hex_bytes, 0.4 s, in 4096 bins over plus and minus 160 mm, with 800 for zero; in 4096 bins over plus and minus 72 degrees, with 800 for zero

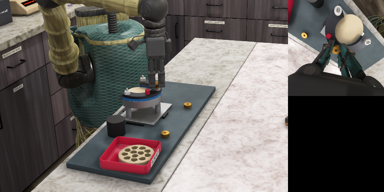R 14 537 1358, 0 100 0, 1 0 100, 22. Camera 1700, -2 40 92, 100 5 0

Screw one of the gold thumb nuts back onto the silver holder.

8047F87FF802808ABBDB3
